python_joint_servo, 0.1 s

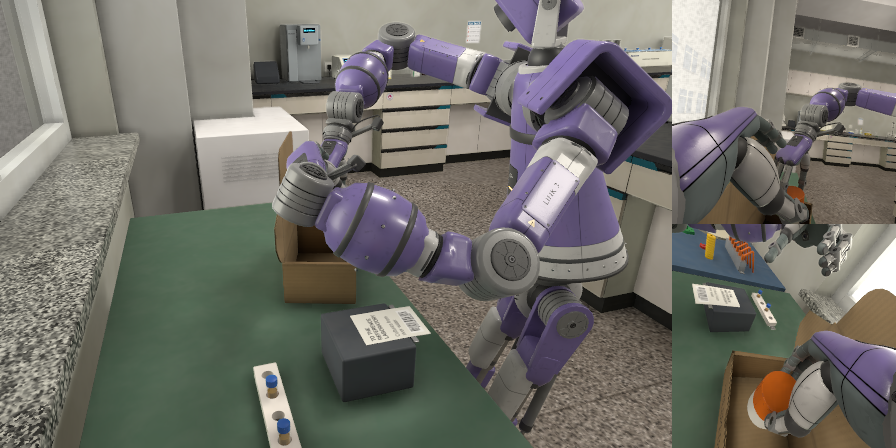R joints 119 33 -123 108 100 -27 8, 426 -4 1079, -6 5 -100, 49 87 1, 49, tips 16 16 124, 21 81 125, 4 79 125, -12 74 122. L joints 47 38 -13 83 125 -87 -22, 419 155 1195, -41 -74 -53, -53 67 -53, 74, tips 15 -2 125, 21 -91 125, 4 -92 125, -12 -92 122. Torso joints 535. Base. Camera 393 996 1455, 3 -92 -39, -100 -2 -1
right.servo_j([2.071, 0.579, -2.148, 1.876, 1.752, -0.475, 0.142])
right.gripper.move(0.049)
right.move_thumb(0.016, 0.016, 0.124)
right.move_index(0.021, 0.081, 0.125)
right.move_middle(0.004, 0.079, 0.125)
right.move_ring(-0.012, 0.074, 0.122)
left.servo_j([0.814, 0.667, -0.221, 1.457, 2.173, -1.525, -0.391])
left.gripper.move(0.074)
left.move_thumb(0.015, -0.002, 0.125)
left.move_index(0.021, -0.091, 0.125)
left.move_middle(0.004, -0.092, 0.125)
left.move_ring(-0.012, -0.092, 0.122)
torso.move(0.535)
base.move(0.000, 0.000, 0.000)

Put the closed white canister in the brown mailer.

right.servo_j([1.818, 0.609, -1.874, 1.691, 1.976, -0.717, -0.434])
right.gripper.move(0.033)
right.move_thumb(0.018, 0.047, 0.116)
right.move_index(0.021, 0.060, 0.122)
right.move_middle(0.004, 0.068, 0.122)
left.servo_j([1.020, 0.652, -0.345, 1.380, 2.030, -1.683, -0.545])
left.move_thumb(0.016, -0.001, 0.125)
